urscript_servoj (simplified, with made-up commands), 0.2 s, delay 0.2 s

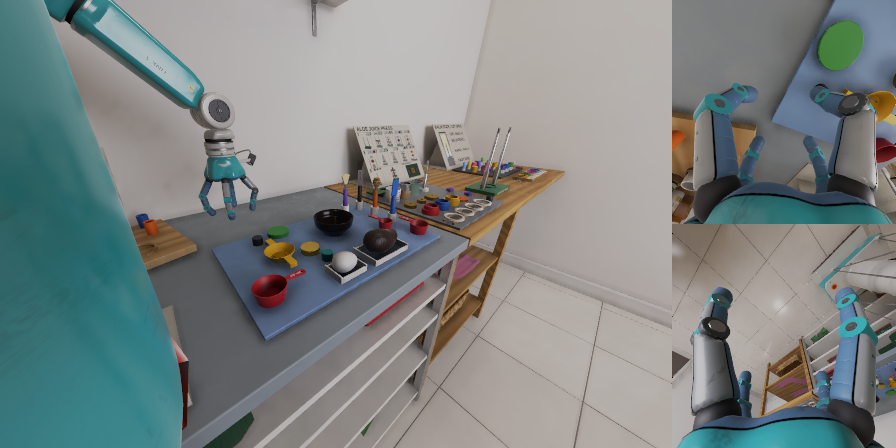R joints 88 88 -62 105 -70 103 130, 410 -389 353, 0 0 -100, 1 100 0, 126, tips 0 -73 123, 72 0 123, 0 72 123, -72 0 123. L joints -19 113 -21 98 -65 49 -28, 275 628 94, 0 -1 -100, 94 -34 0, 75, tips 0 44 123, 44 0 123, 0 -44 123, -44 0 123. Torso joints 428. Base. Head 50 25. Camera 136 70 293, 58 69 -42, 76 -64 0
right: servoj([1.5309, 1.5279, -1.0822, 1.8242, -1.2283, 1.8036, 2.2757])
right: rq_move(0)
right: set_thumb([0.000, -0.073, 0.123])
right: set_index([0.072, 0.000, 0.123])
right: set_middle([0.000, 0.072, 0.123])
right: set_ring([-0.072, 0.000, 0.123])
left: servoj([-0.3278, 1.9769, -0.3589, 1.7048, -1.1376, 0.8524, -0.4914])
left: rq_move(103)
left: set_thumb([0.000, 0.044, 0.123])
left: set_index([0.044, 0.000, 0.123])
left: set_middle([0.000, -0.044, 0.123])
left: set_ring([-0.044, 0.000, 0.123])
set_torso([0.428])
set_base([0.000, 0.000, 0.0000])
set_head([0.8701, 0.4365])

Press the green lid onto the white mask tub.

right: servoj([1.5315, 1.5295, -1.0814, 1.8263, -1.2269, 1.8044, 2.2768])
left: servoj([0.1729, 1.5489, -0.4086, 1.6002, -1.5869, 1.2886, -0.2544])
left: rq_move(101)
left: set_thumb([0.000, 0.045, 0.123])
left: set_index([0.045, 0.000, 0.123])
set_base([0.000, 0.000, 0.0001])
